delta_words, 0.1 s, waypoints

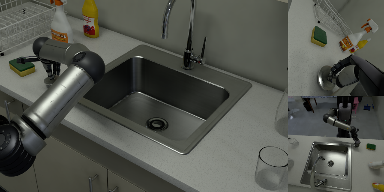R -320 756 1225, 0 100 8, -3 -8 100, 14, tips 12 25 105, 18 50 107, 3 52 105, -10 45 102. Camera 1716, 1 57 82, 100 -3 0

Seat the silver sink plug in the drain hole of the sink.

R right 13 up 18 near 1 ccw 1 close 13t501512496i499490496m500497499r500500500
